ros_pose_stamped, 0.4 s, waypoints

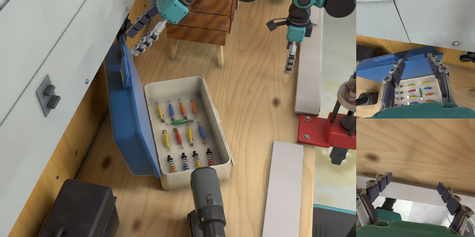R 486 -179 62, 0 0 -100, 0 -100 0, 116. L 899 142 325, 66 31 -68, 42 -91 0, 62. Camera 577 949 1004, 17 -64 -75, -97 -24 -2
right_pose: {position: {x: 0.4856, y: -0.1786, z: 0.0619}, orientation: {x: -1.000, y: 0.000, z: 0.001, w: 0.000}}
right_gripper: {position: 0.1160}
left_pose: {position: {x: 0.8989, y: 0.1415, z: 0.3253}, orientation: {x: -0.896, y: -0.198, z: -0.388, w: 0.087}}
left_gripper: {position: 0.0622}

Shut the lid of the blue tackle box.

right_pose: {position: {x: 0.4854, y: -0.1785, z: 0.0620}, orientation: {x: -1.000, y: 0.000, z: 0.000, w: 0.000}}
left_pose: {position: {x: 0.9203, y: 0.1518, z: 0.3030}, orientation: {x: -0.897, y: -0.195, z: -0.388, w: 0.085}}
left_gripper: {position: 0.0721}
